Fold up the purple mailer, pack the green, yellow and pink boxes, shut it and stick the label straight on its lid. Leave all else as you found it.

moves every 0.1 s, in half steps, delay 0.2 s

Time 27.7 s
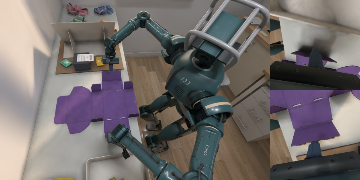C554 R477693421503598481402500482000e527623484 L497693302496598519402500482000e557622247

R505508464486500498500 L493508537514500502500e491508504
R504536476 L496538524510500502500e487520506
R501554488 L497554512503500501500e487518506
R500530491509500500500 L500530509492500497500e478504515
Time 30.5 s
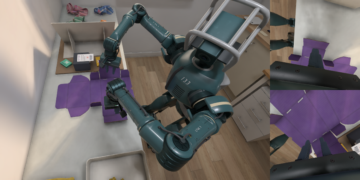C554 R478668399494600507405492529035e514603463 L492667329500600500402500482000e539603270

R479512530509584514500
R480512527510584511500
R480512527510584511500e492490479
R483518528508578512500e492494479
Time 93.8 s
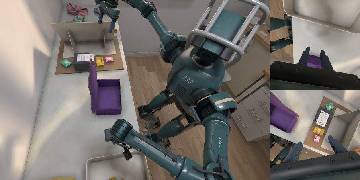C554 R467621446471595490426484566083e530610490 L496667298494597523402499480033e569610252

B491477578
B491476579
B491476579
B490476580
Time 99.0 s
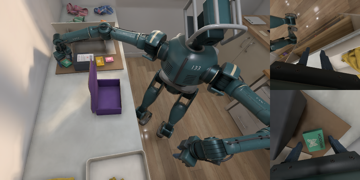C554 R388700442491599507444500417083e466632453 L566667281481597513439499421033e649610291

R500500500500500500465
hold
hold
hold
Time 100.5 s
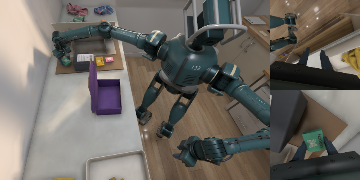C554 R388693442490599507444500417053e466631454 L565667281481597513439499421033e649610291

R542390444502502504500
R557408421501506511500
R568422407500514518500
R574428400495520522500
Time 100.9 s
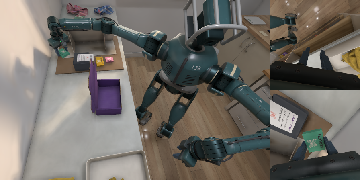C554 R394667433487599507443498418053e469625459 L566667281481597513439499421033e649610291

R575432397492524524500
R575436399489526523500
R575436397485526523500
R575434397482524522500
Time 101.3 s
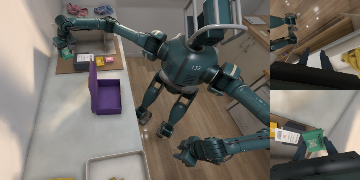C554 R410652413472596506433484428053e471627464 L566667281481597513439499421033e649610291

R576434396476522520500e491464471
R576434396474522519500e491458467
R576434396469520515500e491452458
R577438398469520510500e492450451
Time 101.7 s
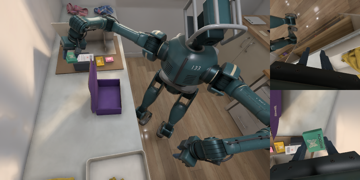C554 R426638392457590498426463444053e469622460 L566667281481597513439499421033e649610291

R586448403471518501500e494448445
R596462409473518491500e497450444
R611490426474518484500e499464456
R623518442475518481500e500478467
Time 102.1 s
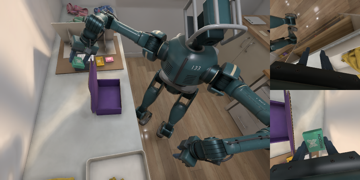C554 R442627374451586487422450462053e468611449 L566667281481597513439499421033e649610291

R624542458484518477500e499486470
R618562467494518470500e496492464
R591592476509518463500e493502459
R561618484521518456500e489516454
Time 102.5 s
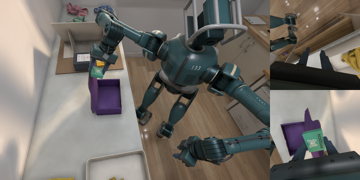C554 R470631361462590480410459483053e468605441 L566667281481597513439499421033e649610291

R530634492535514457500e485530452
R510640497539506461500e485538447
R500644500529500473500e487544460
R498632501515498486500
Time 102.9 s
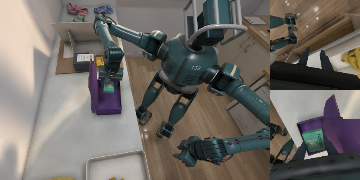C554 R481652358486599497402485489053e466607431 L566667281481597513439499421033e649610291

R500582500
R500528500500500500500
hold
hold
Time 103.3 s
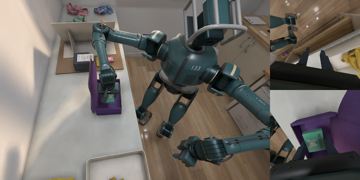C554 R481678358499599512401500488053e464616424 L566667281481597513439499421033e649610291

hold
hold
R501518502
R502538504
R502560504
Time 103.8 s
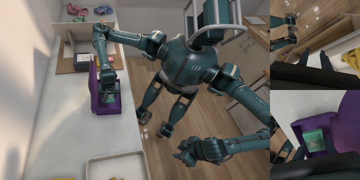C554 R481678358499599512401500488053e464616425 L566667281480597513439499421033e649610291

R501574502
R500580500
R500572500
R500554500e499514489
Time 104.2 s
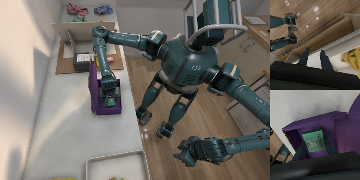C554 R481691359499599512401500488053e463620424 L566667281481597513439499421033e649610291

R500536500
R500516500
R500506500
hold
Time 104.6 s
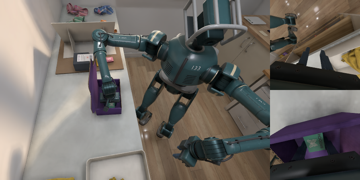C554 R481702359499599512401500488053e463624422 L566667281481597513439499421033e649610291

hold
R498498501500500500540 L542500491503496501500
R496492500500500500540 L587498482503492501500
R495464498500500500540 L609498478504490503500e599520525
R493436499500500500532 L600498481503492501500e587518529
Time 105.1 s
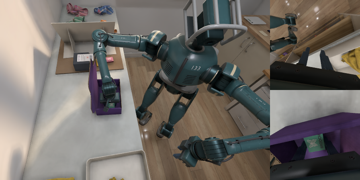C554 R481702359499599512401500488053e463624422 L568667281480597514440499420033e652611292

R494422501 L559500489e549512518
R498420501 L522502496e517504507
R500422500
R500420500500502500500
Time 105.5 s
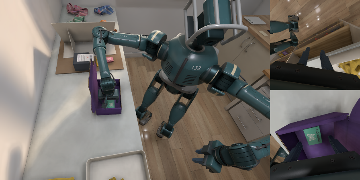C554 R480691359499599512401500488089e463620424 L588667277478597514444500417033e669615297

R500400500498512501500
R500382500496522500500e510458511
R502374499496526500500e512452510
R502372499496528500500e513454505
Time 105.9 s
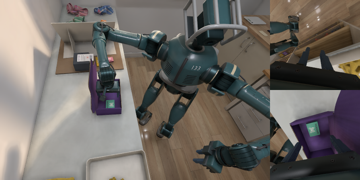C554 R480672359499599511400500492094e464615426 L588667277479597514444500417033e669615297

R500372500494528501500e515456499
R497374499494528501500e518454496
R480380492494528501500e524442490
R457392481496528500500e532430484
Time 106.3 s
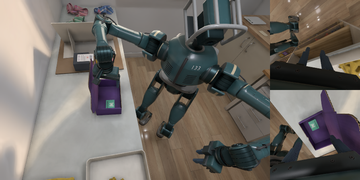C554 R480648359500600507400500510094e467605428 L588667277479597514444500417033e669615297

R425426465494528501500e528446471
R399462453495526503500e518476454
R383490448496516502500e509498436
R387502450498508501500e510504424
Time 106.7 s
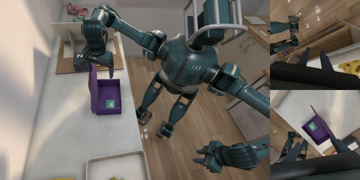C554 R474624356501600503405500530094e472593425 L588667277479597514444500417033e669615297

R430506470
R472506489
hold
hold
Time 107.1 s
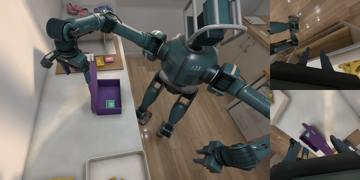C554 R451621345501600500408501540094e475592411 L588667277479597514444500417033e669615297

hold
hold
L500498500
L499498498
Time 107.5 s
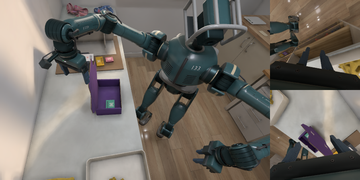C554 R450621345500600500408500540094e475593411 L588667277479597514444500417033e669615297

R499502498 L499498498
hold
hold
hold
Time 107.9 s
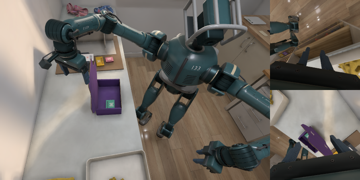C554 R450622344500600500408500540094e475593411 L588666277479597514444500417033e669615297

R500494500 L500496500
R500484500e500484500 L500484500e500484500
R500474500e498472501 L500472500e500472500
R501474502e499470503 L500474500e500470500
R500486500e498484501 L500488500e500484500
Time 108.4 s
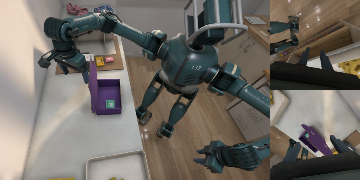C554 R450619344500600500408500540094e475592411 L588664277479597514444500417033e669614297

L500496500
hold
hold
hold
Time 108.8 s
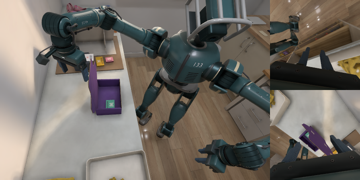C554 R450617344500600500408500540094e474588411 L588661277479597514444500417033e669609297

B500500498
B501501492
B502503482
B504505471
B505506460
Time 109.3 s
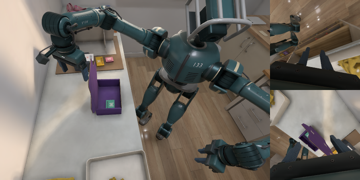C554 R450616346500600500409500541094e475588412 L587661277479597514444500417033e668610296

B506508450
B507509441
B508510434
R500500500 B508510428
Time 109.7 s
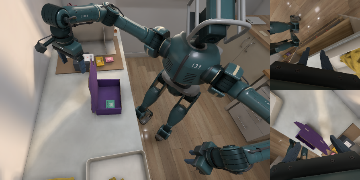C554 R445616359500600500414500551094e477588422 L573661275481597517435500424033e657610286

B509511424
B509512421
R500500500 B510512419
B510512419
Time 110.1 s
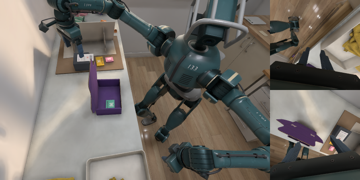C554 R440616382500600500424500565094e484588441 L552661276484597520422500437033e632610270

B510512421
B509511425
B508510429
B507509435
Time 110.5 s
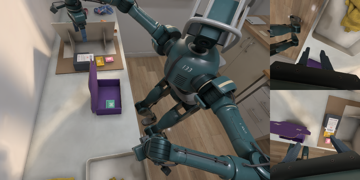C554 R440617416500600500444500583094e497588459 L520661285490597523408500460033e600610258

B507509442
B506508451
B505506460
B503504471
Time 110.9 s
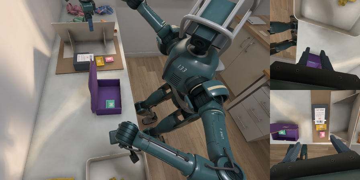C554 R447617441500600499461500592094e510588472 L500661297495597525402500479033e572610255

B502503482
B501501492
hold
hold
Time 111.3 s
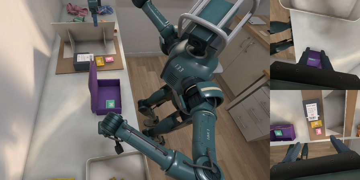C554 R451617452500600500470500595094e517588477 L491661303497597525401500487033e559610255

hold
hold
R500554500500500500516
R498610501
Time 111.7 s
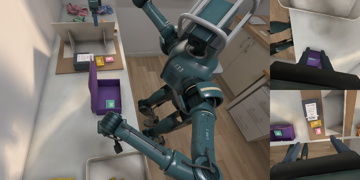C554 R451616453500600500470500595094e518588478 L490661304497597525401500488033e559610256

R497636504
R498634501
R499632498e500544527
R498632501
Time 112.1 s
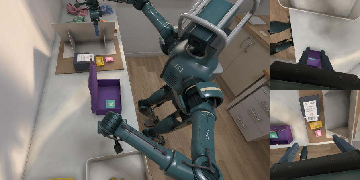C554 R451635453500600500470500595110e518595484 L490661304497597525401500488033e559610256

R498630501
R498634501501500502500
R500632500
R500624500
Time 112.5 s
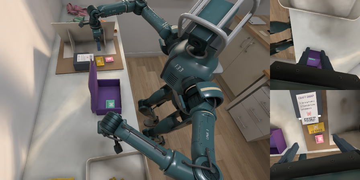C554 R451663453500600500470501595110e517605489 L490661304497597525401500488033e559610256

R500578500500500500500
R498526501
hold
hold
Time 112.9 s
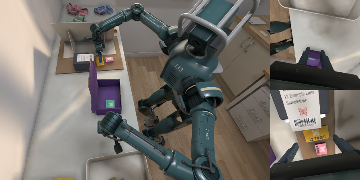C554 R451687453500600500470500595110e515614489 L490661304497597525401500488033e559610256

R500500500
hold
R500508500
R499520503
R495530504e492506493
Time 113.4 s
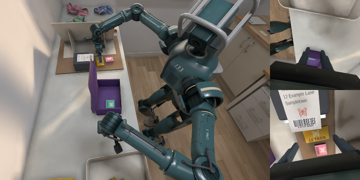C554 R451687453500600500470500595110e515615489 L490661304497597525401500488033e559610256

R495534504500502500500
R497538504
R499550503
R498546501
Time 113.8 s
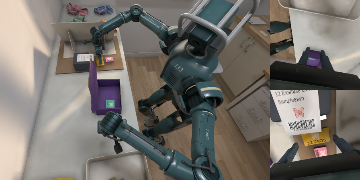C554 R450693453500600500471500596110e514616488 L490661304497597525401500488033e559610256

R500526500
hold
hold
hold
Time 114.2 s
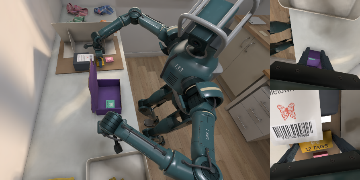C554 R450701454500600500471500596110e512620487 L490661304497597525401500488033e559610256

hold
R500500500500500500482
hold
hold
hold
